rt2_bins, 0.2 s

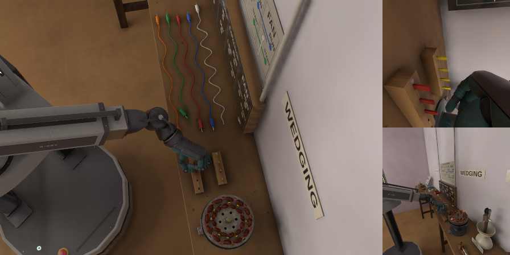R 506 370 54, 53 -53 -66, 74 66 7, 0, tips 18 36 104, 19 60 104, 6 36 87, -9 31 78, -18 32 70. Base. Camera 694 116 1342, -22 27 -94, 77 64 0

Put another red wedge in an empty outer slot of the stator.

0 128 128 119 128 128 128 254 128 128 128 128 128 128 128 128 128 128 128 128 128 128 128 128 128 128
